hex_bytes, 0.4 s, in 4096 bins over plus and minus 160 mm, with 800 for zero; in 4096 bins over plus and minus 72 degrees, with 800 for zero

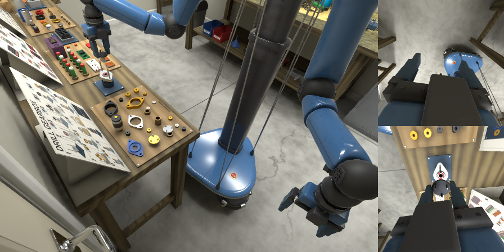R -341 492 830, -3 100 -1, -67 -2 -74, 43. L 345 560 183, 0 100 0, -79 0 61, 94. Base. Camera 1484, 6 75 66, 100 -7 0

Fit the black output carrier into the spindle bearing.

7897F7AB281F81D800ABB800800800800800800000800800800
